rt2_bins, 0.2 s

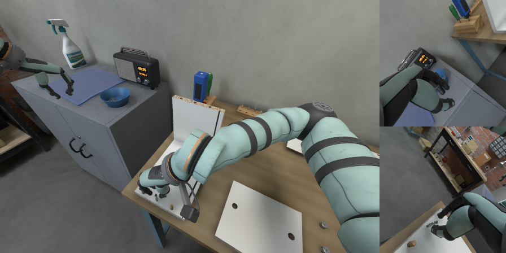R 350 8 61, 0 0 -100, 44 90 0, 9, tips 12 24 104, 13 55 105, 5 37 62. L 668 256 187, 0 0 -100, -66 75 0, 18, tips 13 -24 105, 20 -55 105, 6 -55 105. Base. Head -14 32. Camera 178 -21 442, 71 -21 -68, -24 -97 5

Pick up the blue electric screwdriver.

0 128 128 137 128 128 128 227 128 128 128 128 128 128 128 128 128 128 128 128 128 128 128 199 128 128 128 128 128 128 128 128 128 128 128 128 128 128
